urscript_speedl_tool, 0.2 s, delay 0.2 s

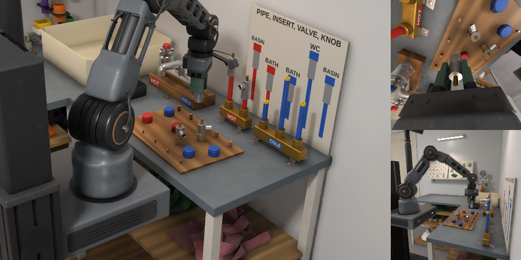R 46 752 1629, 0 100 1, -24 1 -97, 24. Base. Camera 1667, 2 48 88, 100 -5 0

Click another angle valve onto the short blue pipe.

speedl(in_tool([0.225, 0.034, -0.069, 0.00, 0.02, -1.13]), a=5)
rq_move(222)
set_base([0.000, 0.000, 0.00])
